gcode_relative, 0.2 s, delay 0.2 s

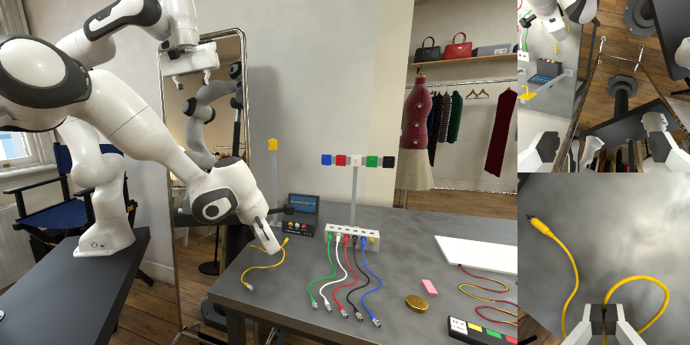R 627 -74 894, 40 9 -91, 2 -100 -9, 2. L 447 192 1371, 4 -13 -99, -90 43 -9, 80. Camera 461 -682 1264, 22 94 -24, 97 -24 -4

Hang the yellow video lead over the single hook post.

T1 G91 G1 X1.4 Y3.5 Z44.5 A4.4 B1.0 C-5.1 S0.0
